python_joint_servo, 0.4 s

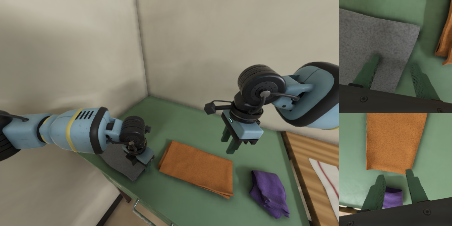R joints 126 46 -86 118 -79 97 -17, 429 -190 1013, -1 0 -100, 100 0 -1, 35. L joints 117 32 -102 113 -96 81 50, 440 117 861, 2 3 -100, -52 -86 -4, 55. Torso joints 406. Base. Head 0 38. Camera 200 0 1323, 79 0 -62, 0 -100 0
right.servo_j([2.205, 0.809, -1.502, 2.063, -1.372, 1.685, -0.301])
right.gripper.move(0.035)
left.servo_j([2.034, 0.559, -1.778, 1.969, -1.679, 1.409, 0.878])
left.gripper.move(0.055)
torso.move(0.406)
base.move(0.000, 0.000, 0.000)
head.move(0.002, 0.665)

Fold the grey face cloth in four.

right.servo_j([2.205, 0.808, -1.502, 2.061, -1.372, 1.685, -0.302])
left.servo_j([2.020, 0.565, -1.786, 1.964, -1.698, 1.398, 0.871])
left.gripper.move(0.045)
